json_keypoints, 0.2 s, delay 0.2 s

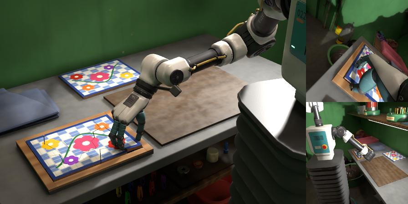R 354 -334 888, 7 3 -100, 89 44 8, 50, tips 14 14 124, 24 78 125, 7 79 125, -10 43 56, -22 41 51. Base. Camera 548 674 1599, -22 -84 -49, -97 26 -1
{"arm": {"points": [345.8, -337.8, 1007.5, 323.1, -349.4, 885.2, 385.2, -318.6, 890.5], "thumb": [14.3, 13.7, 123.9], "index": [23.8, 77.8, 125.4], "middle": [6.7, 78.7, 124.9], "ring": [-9.8, 42.7, 55.6], "little": [-21.6, 41.5, 50.6]}, "base": [0.0, 0.0, 0.000]}

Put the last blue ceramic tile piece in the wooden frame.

{"arm": {"points": [345.6, -338.0, 1005.4, 322.4, -349.8, 882.9, 386.2, -318.2, 888.6], "thumb": [14.4, 11.5, 124.0], "index": [23.8, 79.9, 125.5], "middle": [6.7, 80.8, 125.0], "ring": [-9.9, 42.5, 55.6], "little": [-21.3, 41.5, 50.7]}, "base": [0.1, 0.0, 0.000]}
